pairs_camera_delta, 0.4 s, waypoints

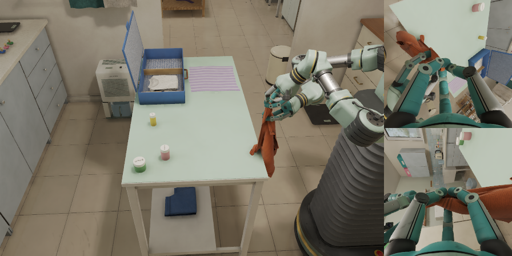R 308 -49 1267, -90 40 -19, 35 90 27, 4, tips 0 -11 148, 8 4 148, -9 5 149. L 297 -101 1213, -51 52 68, -85 -18 -50, 0, tips 0 0 145, 9 2 146, 1 -13 146. Base. Camera 1855, -1 -75 -66

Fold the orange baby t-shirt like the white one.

R: position x=+1 y=+0 z=+0 rotation rx=-0.3 ry=+0.1 rz=-0.1 grip=+4 thumb thumb_x=+0 thumb_y=+20 thumb_z=-12 index index_x=-25 index_y=-14 index_z=-19 middle middle_x=+26 middle_y=-15 middle_z=-19 | L: position x=+2 y=-4 z=-4 rotation rx=+0.2 ry=+0.2 rz=+0.5 grip=+48 thumb thumb_x=+0 thumb_y=-27 thumb_z=-21 index index_x=-38 index_y=+14 index_z=-34 middle middle_x=+29 middle_y=+31 middle_z=-36 | base forward=+0 left=+0 turn_left=+0.0
